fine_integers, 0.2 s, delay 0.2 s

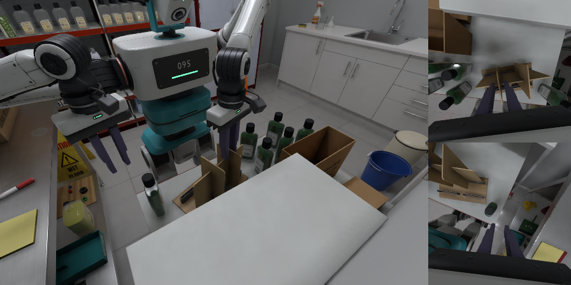R 310 -300 234, 0 0 -100, 20 -98 0, 26. L 409 -18 188, 0 0 -100, 19 -98 0, 26. Base. Camera 729 -293 586, -62 43 -65, 59 81 -2
30994,-29984,23423,31248,3232,-16,2619,40913,-1795,18794,31241,3069,-66,2620,0,0,0

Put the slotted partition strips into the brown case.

31000,-29980,23427,31247,3234,-14,2619,40916,-1795,19602,31244,3067,-56,2620,-26,0,0
